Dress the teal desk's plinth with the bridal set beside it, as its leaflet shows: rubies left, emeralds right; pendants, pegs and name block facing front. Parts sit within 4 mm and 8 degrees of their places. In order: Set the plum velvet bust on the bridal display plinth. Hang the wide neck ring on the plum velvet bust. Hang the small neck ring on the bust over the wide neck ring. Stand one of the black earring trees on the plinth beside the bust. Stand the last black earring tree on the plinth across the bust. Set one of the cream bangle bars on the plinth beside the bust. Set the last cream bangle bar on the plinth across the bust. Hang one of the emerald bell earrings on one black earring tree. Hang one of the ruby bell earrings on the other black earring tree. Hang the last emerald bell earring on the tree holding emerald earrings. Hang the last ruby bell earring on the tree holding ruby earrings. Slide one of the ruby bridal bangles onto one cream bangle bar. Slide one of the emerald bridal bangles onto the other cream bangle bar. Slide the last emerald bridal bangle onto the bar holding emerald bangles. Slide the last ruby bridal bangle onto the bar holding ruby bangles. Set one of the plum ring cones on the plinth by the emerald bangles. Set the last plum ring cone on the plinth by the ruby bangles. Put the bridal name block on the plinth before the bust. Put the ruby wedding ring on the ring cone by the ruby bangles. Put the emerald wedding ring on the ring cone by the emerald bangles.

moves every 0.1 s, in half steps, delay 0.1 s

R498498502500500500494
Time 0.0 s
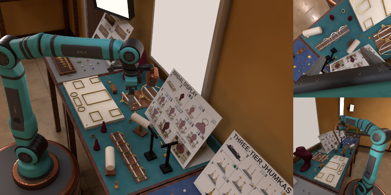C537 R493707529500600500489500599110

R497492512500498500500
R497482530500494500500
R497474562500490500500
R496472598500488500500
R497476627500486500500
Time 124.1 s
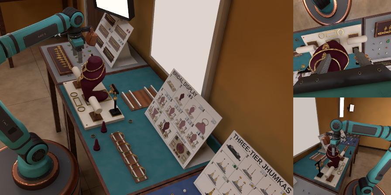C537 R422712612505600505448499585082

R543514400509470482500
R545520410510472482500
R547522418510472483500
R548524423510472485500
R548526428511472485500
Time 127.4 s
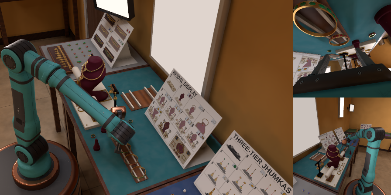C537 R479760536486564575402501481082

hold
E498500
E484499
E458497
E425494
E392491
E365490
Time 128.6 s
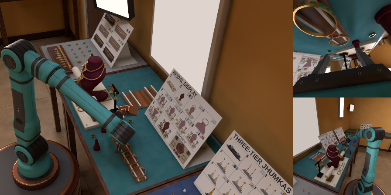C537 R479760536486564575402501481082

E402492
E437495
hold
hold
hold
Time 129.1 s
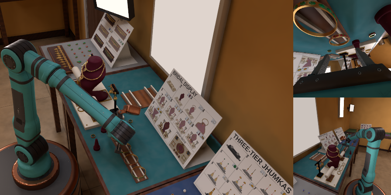C537 R479760536486564575402501481082

hold
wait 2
R500512500
R503528499
R503544499
R500548500
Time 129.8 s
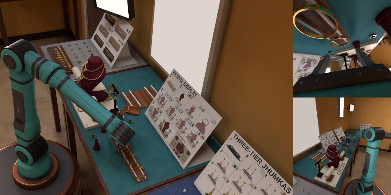C537 R480763536486564575402501481082

R497540501
R497530501
hold
R499506502
hold
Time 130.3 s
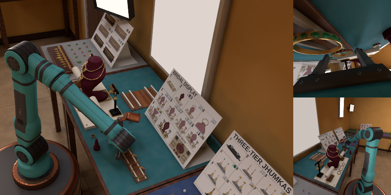C537 R480771535486564575402501481082

R497498501500500500460
R497498501500500500460
R497498501500500500460
R499498502500500500490
R499498502500500500490
R499498502500500500490
hold
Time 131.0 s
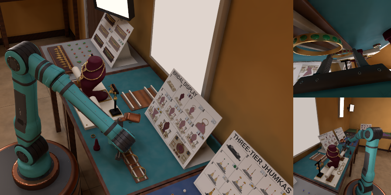C537 R480771535486564575402500481063

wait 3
R497484501
R496466500
R492436494
R481414487
R455398493
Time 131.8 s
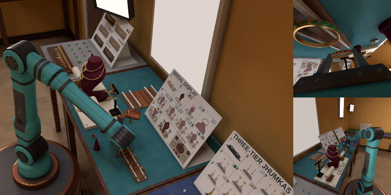C537 R479762534486564575402500481063

R426394505
R399406526
R385422544498498499500
R380442557493500497500
R379456563484500491500
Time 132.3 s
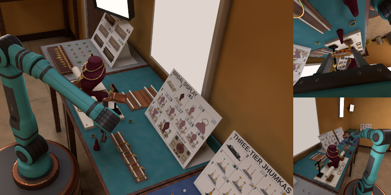C537 R458743540486565574402501481063

R384468567471502485500
R392478571463504480500
R400484573456506475500
R406488572454506470500
R417492565458506471500
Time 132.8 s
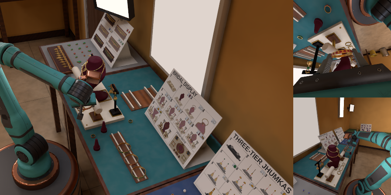C537 R435739555500584554402511482063

R433494553464504475500
R448496543473504479500
R455498541475504484500
R460498539477504483500
R467498534480504485500
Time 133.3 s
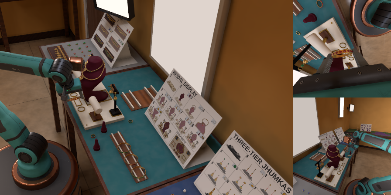C537 R423738566515594531404521481063

R474498528483502487500
R479498525486502490500
R481500525487502490500
R481498525488502490500
R481500525488500489500
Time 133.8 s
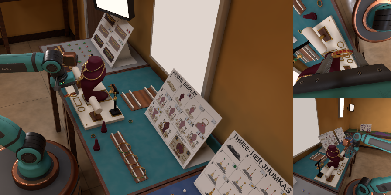C537 R417738572524595519406528480063

R481498525487500491500
R482500524487500492500
R484500524487502493500
R484500526489502492500
R485500526488502489500
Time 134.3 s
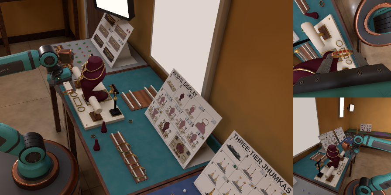C537 R413738577531595508408532478063

R485502527488500490500
R486502528487500490500
R486502528488502492500
R486500529487502491500
R486500527488502492500
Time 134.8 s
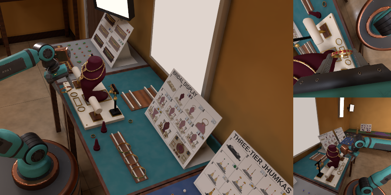C537 R410739583538592498410537476063

R487500530487502491500
R488502533484502490500
R487504539483502489500
R488504542482502488500
R486502543483502489500
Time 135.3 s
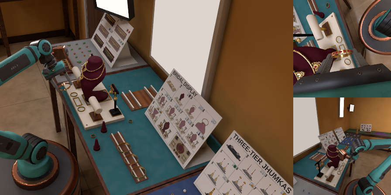C537 R407739590546588487413541473063

R488502544481502488500
R488504550479502485500
R496508570471504478500
R505512594464506474500
R529518611465506474500
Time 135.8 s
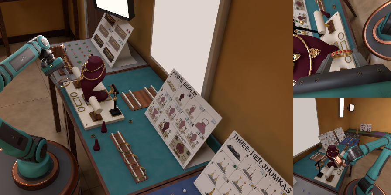C537 R406741603557577471419548466063

R554524613471504480500
R572530594482502486500
R577532571
R561534544
R542536523
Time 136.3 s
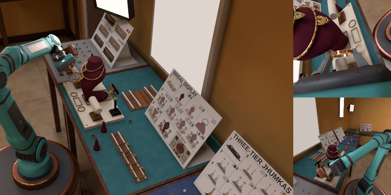C537 R420747623563566459422550462063

R520528509
hold
hold
R499498499
hold
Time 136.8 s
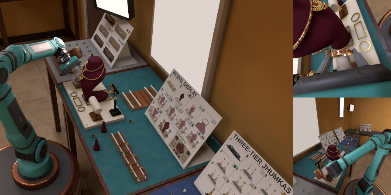C537 R422751624564566460423551461063

hold
hold
hold
R497498497
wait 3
R491498514
R484498526
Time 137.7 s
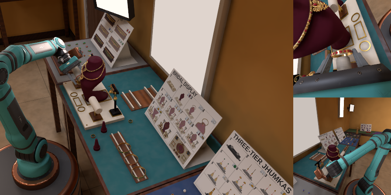C537 R422751624563566460423551461063

R478498537
R479500536
R485506525
R490512515
R494510505
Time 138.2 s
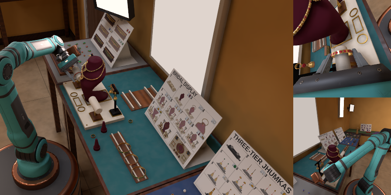C537 R419752631564566460423551461063

hold
hold
hold
R499498499500500500515
hold
hold
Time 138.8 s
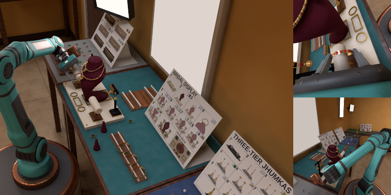C537 R419753631563566460423551461078

hold
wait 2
R489488505
R476474512
R460456519
R447442514
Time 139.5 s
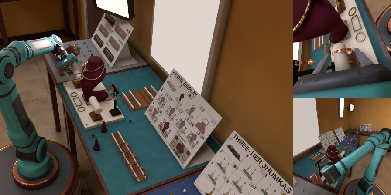C537 R415749633563566460423551461078

R441428484
R442420447
R462424404
R485436378500500500504
R511454362
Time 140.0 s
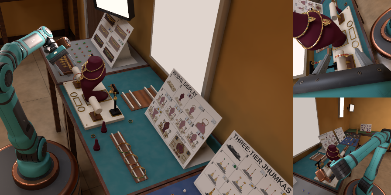C537 R406734621564566460423551461082

R527470358
R541484359
R549494365500502500500
R547500389504500504500
R541504415510500507500
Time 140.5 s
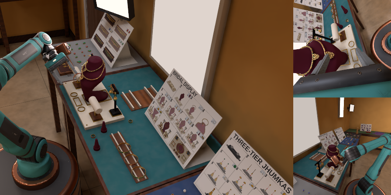C537 R415731591563567461422550462082

R535506435514498509500
R533506442514498509500
R529506449514498509500
R528506456514498509500
R527506461514498509500
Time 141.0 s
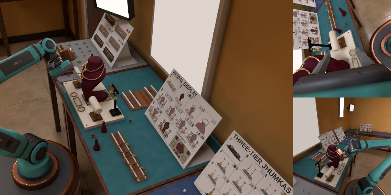C537 R422732578557576469419547466082

R527508464514496509500
R527508464513498510500
R526508466512498508500
R527508466512498508500
R527508466512498509500
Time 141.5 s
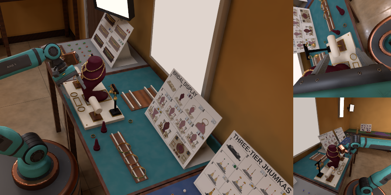C537 R427734569551583478416544469082

R527508467514498509500
R528508467514498509500
R529510468514498510500
R529510467513498509500
R530510465513498511500
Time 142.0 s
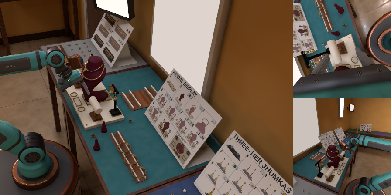C537 R433737562545588488413541472082

R532510464515498510500
R535512462515498512500
R536512462516500511500
R535512462515500512500
R538514458518498513500
